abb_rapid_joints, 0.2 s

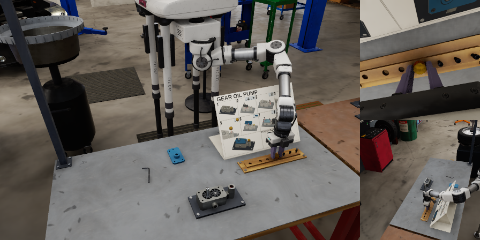R joints -60 101 114 99 82 65 -28, 733 138 33, -1 0 -100, 10 99 0, 28. Torso joints 673. Base. Camera 1452 -618 872, -78 31 -55, 39 92 -3
MoveAbsJ [-60.4,100.5,114.1,98.7,82.2,65.2,-28.3], vmax, fine, tool0;
g_MoveTo 27.8;
Set_torso [673.3];
Set_base [0.0,0.0,0.0];

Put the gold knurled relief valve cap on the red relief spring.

g_MoveTo 0.2;
Set_base [0.0,-0.1,0.0];
